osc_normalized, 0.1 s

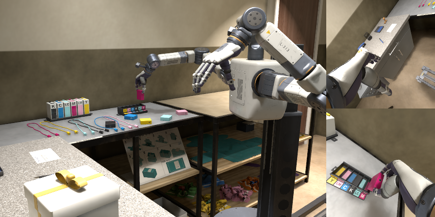R 523 -599 138, 6 2 -100, 47 -88 1, 32, tips 15 14 125, 15 78 125, 6 45 63, -10 43 55, -22 42 51. L 420 460 315, 0 0 -100, -100 0 0, 96, tips 15 12 123, 21 -106 124, 4 -106 125, -13 -107 122, -28 -104 102. Base. Camera 753 1340 458, -19 -96 -22, -98 19 0

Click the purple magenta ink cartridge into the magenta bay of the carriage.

[0.002, -0.005, -0.053, 0.000, 0.000, 0.000, 0.65, 0.000, 0.000, 0.000, 0.000, 0.000, 0.000, 0.000, 0.000, 0.000, 0.000, 0.000, 0.000, 0.000, 0.000, 0.000, 0.000, 0.000, 0.000, 0.000, 0.000, 0.000, -1.00, 0.000, 0.000, 0.000, 0.000, 0.000, 0.000, 0.000, 0.000, 0.000, 0.000, 0.000, 0.000, 0.000, 0.000, 0.000, 0.000, 0.000, 0.000]
